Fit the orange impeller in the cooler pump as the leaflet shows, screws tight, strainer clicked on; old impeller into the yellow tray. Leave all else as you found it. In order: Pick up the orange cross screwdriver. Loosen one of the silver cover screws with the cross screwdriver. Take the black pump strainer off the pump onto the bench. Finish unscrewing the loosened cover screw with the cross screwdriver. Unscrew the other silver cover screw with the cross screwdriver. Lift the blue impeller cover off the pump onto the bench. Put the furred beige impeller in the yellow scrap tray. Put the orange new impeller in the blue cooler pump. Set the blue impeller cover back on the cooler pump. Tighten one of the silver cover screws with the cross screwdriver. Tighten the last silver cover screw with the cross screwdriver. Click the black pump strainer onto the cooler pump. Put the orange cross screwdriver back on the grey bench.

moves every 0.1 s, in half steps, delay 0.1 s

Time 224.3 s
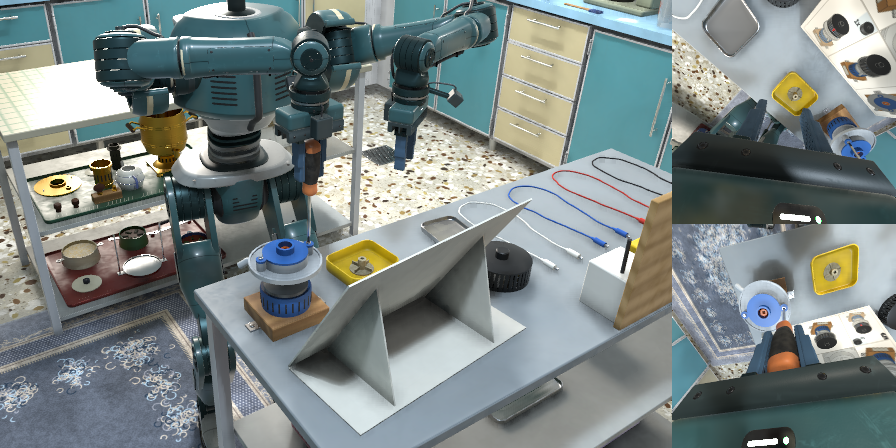C531 R490636513499600499581501559029e415585514 L537645550500600500462499408047e577593613

R500474500 L544522493500510500500
R499468499 L567532490500516500500
R494470497 L582538486500520500500
R483478491 L589542485499522499500
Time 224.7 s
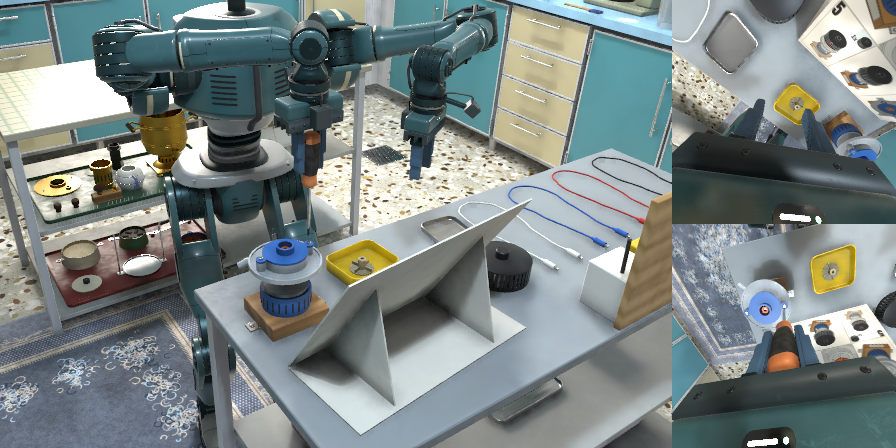C531 R490631513500600498581501559029e415583514 L547650548499600500454500411052e578596616

R469484486 L592544485499522499500
R446490474 L592544485499520499500
R427494463 L592542485499520499500e503512506
R411498453 L592542485499522499500
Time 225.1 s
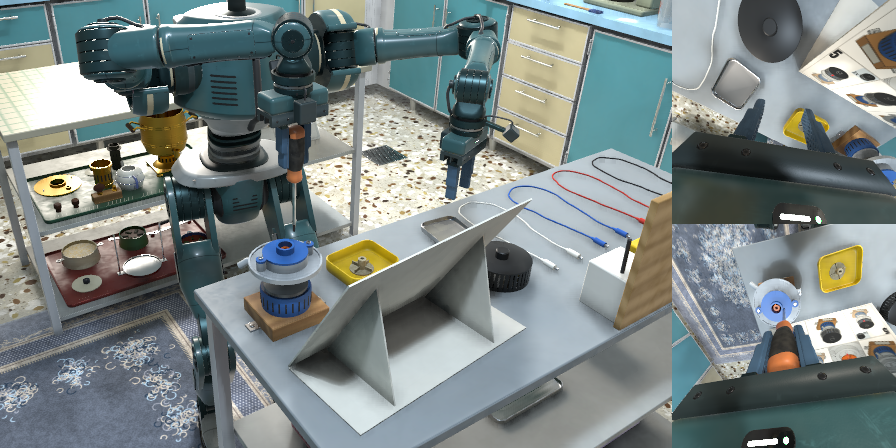C531 R482628509500600498581501559029e409582513 L567660545499600500441500419052e580602619

R404502452503500500500 L591542483499522499500
R403504453 L588546486499522499500
R404502452 L579546486499520499500
R403502450 L554546489499512499500
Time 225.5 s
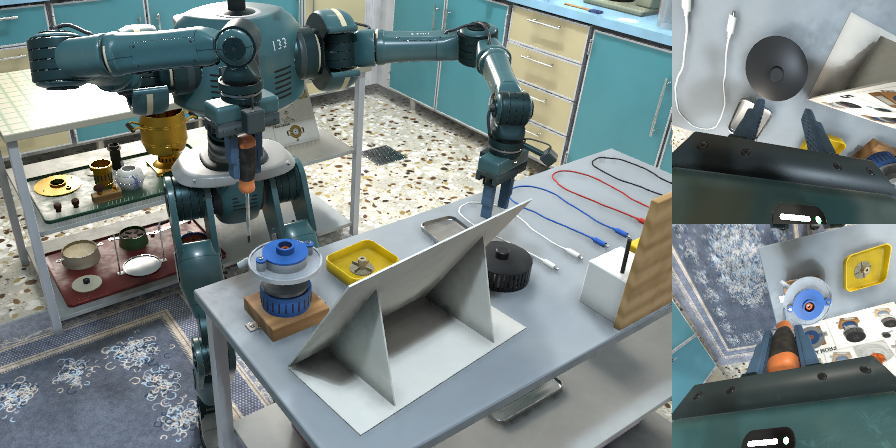C531 R461628499500600499581500559029e390585512 L586669543499600500429499430052e580605617

R401502452e421514514 L527542493
R401502452e425514518 L508524497
R404500452500500500500e432516520 L501508499
R407502452e438518520
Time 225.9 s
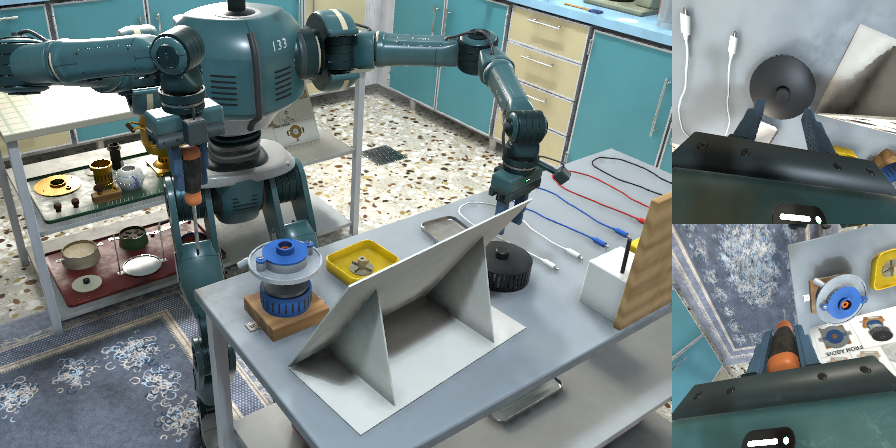C531 R438628487500600499581500559029e370589516 L591676542499600500427499432052e580608614

R411502456e446514520
R429502466500500500500
R451500476
R476500487
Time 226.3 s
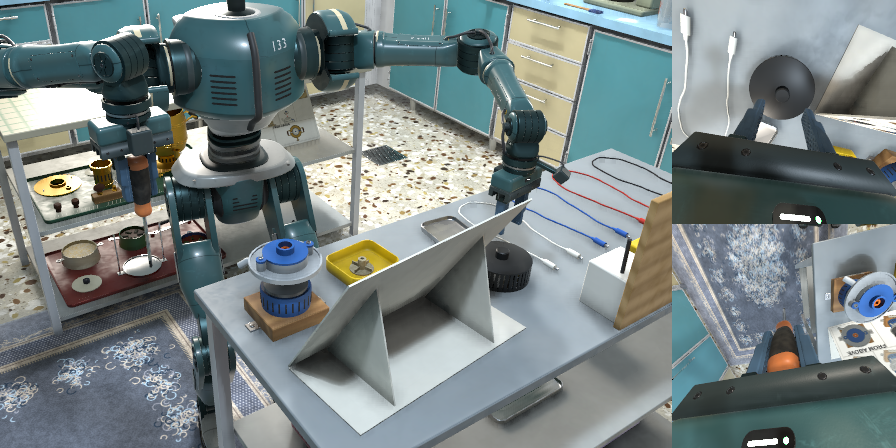C531 R423629480500600500581500559029e361592519 L591676542499600499427499432052e580608614

hold
R500500500500500500500
hold
L500502500
L500520500
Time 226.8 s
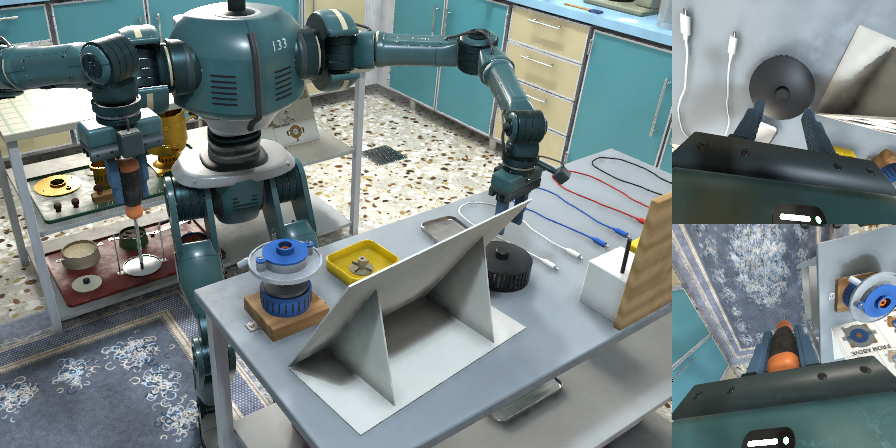C531 R422629479500600500581500559029e360592519 L591676541499600499427499432052e580608614

L499540501
L499552501
L501554501e499514490
L501550501e499512490
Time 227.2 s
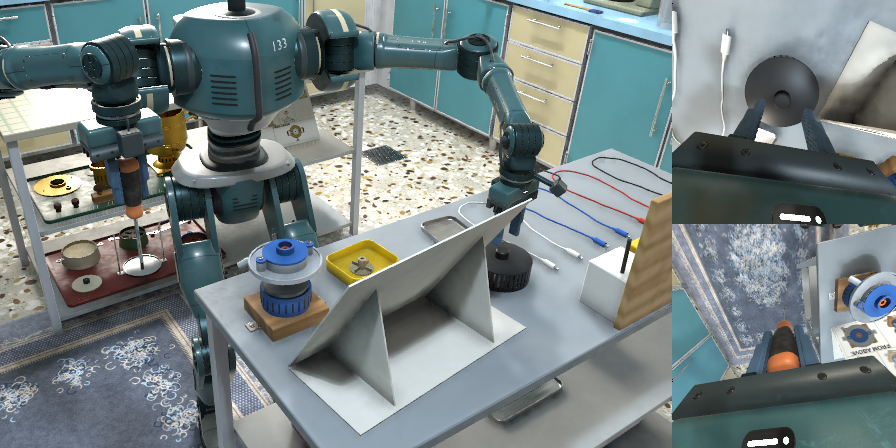C531 R422629479500600500581500559029e360592519 L591685542499600500427499432052e580610614

L500542503e497508492
L499524501e501508496
hold
L500500500
